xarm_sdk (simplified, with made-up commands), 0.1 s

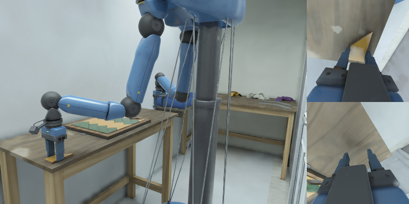R 380 -401 47, 0 0 -100, -50 -87 0, 57. L 311 555 8, 0 0 -100, -100 1 0, 49. Base. Camera -450 1064 388, 51 -84 -18, -85 -52 2
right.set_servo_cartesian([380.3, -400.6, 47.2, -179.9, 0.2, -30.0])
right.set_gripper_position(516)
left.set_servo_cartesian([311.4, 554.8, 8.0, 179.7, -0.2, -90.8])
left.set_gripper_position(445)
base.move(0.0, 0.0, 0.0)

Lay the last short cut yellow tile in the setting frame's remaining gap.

right.set_servo_cartesian([380.3, -400.7, 47.2, -179.9, 0.2, -30.0])
left.set_servo_cartesian([311.5, 554.9, 11.7, 179.8, -0.2, -90.8])
left.set_gripper_position(356)
base.move(-0.1, -0.1, 0.0)
